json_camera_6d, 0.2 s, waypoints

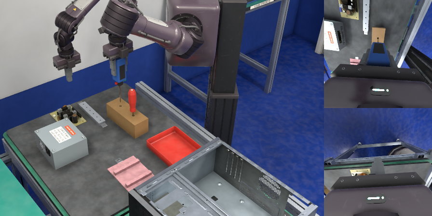R -415 -133 1971, -2 79 61, 78 -36 50, 0. L -168 -148 1730, -2 80 60, 75 -39 54, 42. Base. Camera 1183, 2 -79 -61
{"right": {"position": [-0.415, -0.133, 1.971], "rotation": [-0.619, -0.488, 0.615, 0.785, -0.363, 0.502], "gripper": 0.000}, "left": {"position": [-0.168, -0.148, 1.730], "rotation": [-0.662, -0.462, 0.590, 0.749, -0.389, 0.536], "gripper": 0.042}, "base": [0.000, 0.000, 0.000]}

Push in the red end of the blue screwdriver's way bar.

{"right": {"position": [-0.415, -0.133, 1.971], "rotation": [-0.619, -0.488, 0.615, 0.785, -0.364, 0.502], "gripper": 0.000}, "left": {"position": [-0.168, -0.144, 1.734], "rotation": [-0.662, -0.463, 0.590, 0.750, -0.389, 0.535], "gripper": 0.032}, "base": [0.000, 0.000, 0.000]}
